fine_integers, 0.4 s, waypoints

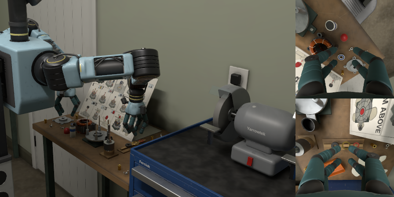R 444 -193 77, 0 0 -100, 100 1 0, 17, tips 19 -17 131, 19 16 131, -19 16 131, -19 -16 131. L 316 138 92, 0 0 -100, -71 71 0, 38, tips 19 27 131, 19 -27 131, -19 -27 131, -19 27 131. Base. Camera -509 -1252 705, 66 68 -32, 73 -68 3
44357,-19347,7704,22141,22273,-56,1689,1857,-1661,13077,1857,1648,13089,-1857,1647,13090,-1857,-1647,13089,31625,13829,9180,-12035,29007,15,3808,1857,2706,13117,1857,-2722,13127,-1857,-2721,13127,-1857,2694,13121,0,0,0

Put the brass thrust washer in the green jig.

44843,-18975,1839,22135,22275,101,1713,1857,-1667,13019,1857,1683,13168,-1857,1682,13169,-1857,-1682,13169,31636,13800,9077,-12029,29005,0,3779,1857,2662,13048,1857,-2675,13055,-1857,-2675,13056,-1857,2703,13056,2,7,-1
